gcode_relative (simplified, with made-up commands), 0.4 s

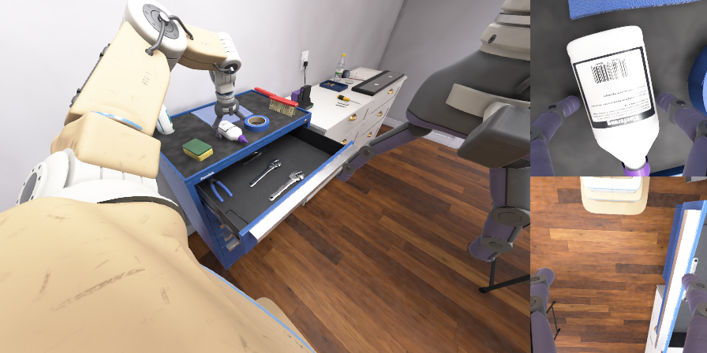R 281 39 380, 0 0 -100, 0 100 0, 126, tips 0 -74 146, 0 74 147. L 427 631 163, 9 17 -98, 98 -20 5, 78, tips 0 47 146, 0 -48 147. Camera 78 62 550, 49 51 -71, 72 -70 0

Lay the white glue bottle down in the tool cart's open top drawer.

T2 G91 G1 X-0.6 Y0.4 Z-1.9 A0.0 B0.0 C0.0 S61.6
T2 M100 (thumb) 0.0 -5.9 0.0
T2 M100 (index) 0.0 7.4 -0.1
